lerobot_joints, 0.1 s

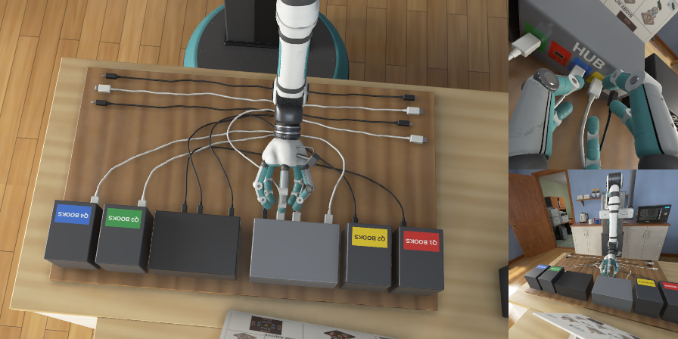R joints -9 73 101 10 -54 107, 705 70 67, 87 0 -50, -15 -95 -27, 54, tips 0 -33 147, 31 -10 147, 19 26 147, -23 32 147, -37 -12 146. Torso joints 852. Base. Camera 1074 31 1412, -31 -2 -95, -7 100 0
{"j1.pos": -9.2, "j2.pos": 72.6, "j3.pos": 101.1, "j4.pos": 9.6, "j5.pos": -54.2, "j6.pos": 106.7, "grip.pos": 34, "thumb_x.pos": 0.0, "thumb_y.pos": -33.0, "thumb_z.pos": 146.7, "index_x.pos": 31.0, "index_y.pos": -10.0, "index_z.pos": 146.6, "middle_x.pos": 18.9, "middle_y.pos": 26.3, "middle_z.pos": 146.9, "ring_x.pos": -23.4, "ring_y.pos": 31.8, "ring_z.pos": 147.0, "little_x.pos": -37.0, "little_y.pos": -11.7, "little_z.pos": 146.4, "t1.pos": 851.8, "forward.pos": 0.0, "left.pos": 0.0, "turn_left.pos": 0.0}

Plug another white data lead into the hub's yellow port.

{"j1.pos": -9.4, "j2.pos": 70.9, "j3.pos": 104.4, "j4.pos": 9.7, "j5.pos": -55.7, "j6.pos": 107.0, "grip.pos": 34, "thumb_x.pos": 0.0, "thumb_y.pos": -33.3, "thumb_z.pos": 147.2, "index_x.pos": 31.1, "index_y.pos": -10.4, "index_z.pos": 147.1, "middle_x.pos": 18.2, "middle_y.pos": 25.7, "middle_z.pos": 146.4, "ring_x.pos": -22.2, "ring_y.pos": 31.5, "ring_z.pos": 146.8, "little_x.pos": -34.0, "little_y.pos": -10.7, "little_z.pos": 147.4, "t1.pos": 851.8, "forward.pos": -0.2, "left.pos": 0.0, "turn_left.pos": 0.0}
